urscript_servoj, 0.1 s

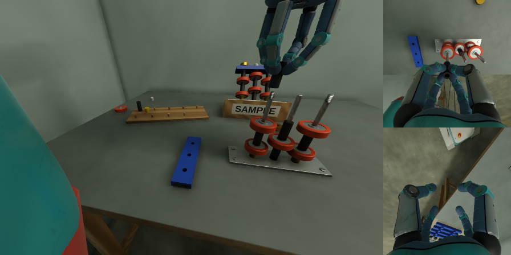R joints 130 80 -119 126 117 -71 37, 355 -285 218, 0 0 -100, 94 33 0, 57, tips 0 -35 123, 35 0 123, 0 35 123, -35 0 123. L joints 96 49 -74 108 -76 90 67, 405 118 199, 0 0 -100, 98 -21 0, 9, tips 0 12 122, 11 0 123, 0 -11 122, -11 0 123. Torso joints 447. Base. Head 44 30. Camera 142 63 215, 62 60 -50, 69 -72 0
servoj([2.2721, 1.4015, -2.0782, 2.1970, 2.0380, -1.2453, 0.6434]) # right
rq_move(140) # right
set_thumb([0.000, -0.035, 0.123]) # right
set_index([0.035, 0.000, 0.123]) # right
set_middle([0.000, 0.035, 0.123]) # right
set_ring([-0.035, 0.000, 0.123]) # right
servoj([1.6837, 0.8470, -1.2893, 1.8851, -1.3305, 1.5632, 1.1765]) # left
rq_move(236) # left
set_thumb([0.000, 0.012, 0.122]) # left
set_index([0.011, 0.000, 0.123]) # left
set_middle([0.000, -0.011, 0.122]) # left
set_ring([-0.011, 0.000, 0.123]) # left
set_torso([0.447])
set_base([0.000, 0.000, 0.0000])
set_head([0.7670, 0.5213])

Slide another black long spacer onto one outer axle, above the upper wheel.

servoj([1.6822, 0.8436, -1.2910, 1.8836, -1.3333, 1.5615, 1.1771]) # left
rq_move(255) # left
set_thumb([0.000, -0.001, 0.115]) # left
set_index([-0.008, 0.001, 0.112]) # left
set_middle([0.000, 0.007, 0.112]) # left
set_ring([0.009, 0.001, 0.110]) # left
set_base([0.000, 0.000, 0.0001])
